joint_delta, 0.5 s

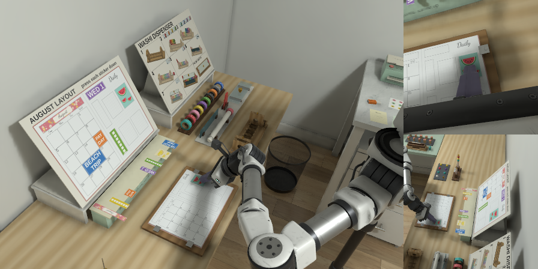R joints -46 82 106 132 146 73 -79, 691 -167 33, 61 -20 -77, -30 -95 0, 0. Torso joints 612. Camera 645 632 908, 6 -76 -65, -99 -14 7

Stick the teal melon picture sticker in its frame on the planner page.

R520489504492510511491501
